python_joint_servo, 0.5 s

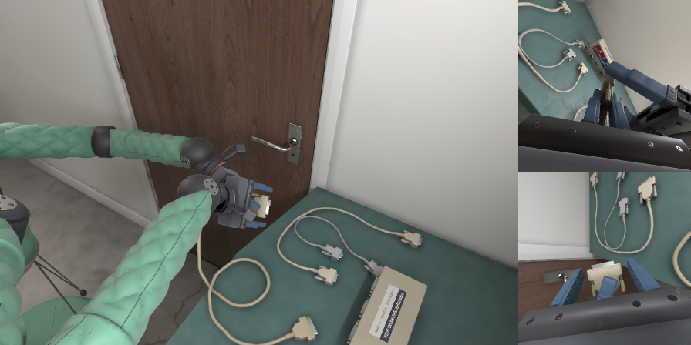R joints 51 120 -54 137 -123 47 125, 514 -646 154, 71 -28 -65, -70 -28 -65, 76. L joints 64 -18 -70 88 -119 40 52, 509 -627 148, -8 -96 -27, -64 -16 76, 15. Torso joints 566. Camera 10 -1006 883, 57 42 -70, 59 -81 0
right.servo_j([0.896, 2.097, -0.947, 2.394, -2.138, 0.813, 2.183])
right.gripper.move(0.076)
left.servo_j([1.113, -0.316, -1.219, 1.535, -2.080, 0.699, 0.901])
left.gripper.move(0.015)
torso.move(0.566)

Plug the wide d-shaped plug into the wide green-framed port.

right.servo_j([0.856, 2.114, -0.934, 2.258, -2.005, 0.743, 2.026])
left.servo_j([1.145, -0.315, -1.235, 1.532, -2.058, 0.713, 0.851])
left.gripper.move(0.000)
torso.move(0.567)
